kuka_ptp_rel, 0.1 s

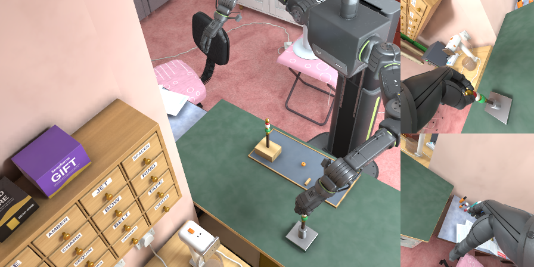R joints 0 108 13 121 89 -61 39, 456 -349 316, 0 0 -100, 100 0 0, 81, tips 13 -10 103, 18 89 104, 3 90 105, -11 90 102, -24 88 86. L joints 98 55 -103 54 112 -54 -25, 646 443 212, -2 1 -100, -95 32 2, 7, tips 13 -30 104, 20 -50 105, 5 -50 105, -8 -34 50, -18 -33 45. Torso joints 769. Base. Camera 1162 920 1433, -26 -60 -76, -83 53 -14

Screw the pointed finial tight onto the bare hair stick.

R: PTP_REL {A1 0.18, A2 -0.08, A3 -0.06, A4 0.10, A5 -0.04, A6 -0.11, A7 0.04}
L: PTP_REL {A1 -0.43, A2 -0.69, A3 0.79, A4 -1.71, A5 0.65, A6 -1.33, A7 -2.28}
L: GRIP(0.0)
L: SET_thumb({thumb_x 1.6, thumb_y 3.0, thumb_z 0.7})
L: SET_index({index_x 0.2, index_y -2.8, index_z 0.5})
